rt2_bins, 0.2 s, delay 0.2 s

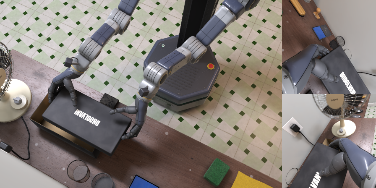R 789 -238 982, 71 33 -62, 23 -94 -24, 90, tips 15 -6 124, 21 99 125, 4 99 125, -12 100 122, -28 99 105. L 769 0 981, 61 -67 -43, -47 -74 49, 90, tips 15 6 124, 21 -99 125, 4 -100 125, -12 -100 122, -28 -99 105. Camera 1041 245 2043, -36 -20 -91, -47 88 -1

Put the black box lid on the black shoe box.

0 129 124 128 128 128 128 21 128 128 128 128 128 128 128 128 128 128 128 128 128 128 128 129 124 128 128 128 128 20 128 128 128 128 128 128 127 128 128 128 128 128 128 128 128
